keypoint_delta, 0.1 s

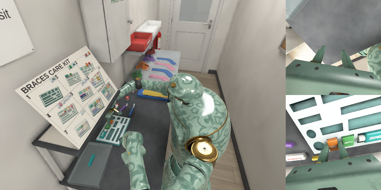R -248 853 805, -12 99 4, -24 1 -97, 30. L -40 764 411, 2 100 2, 84 -2 53, 50. Base. Camera 887, 0 60 80, 100 0 0

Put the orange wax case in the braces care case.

R499503501500501495502500503 L500500500 B500500500
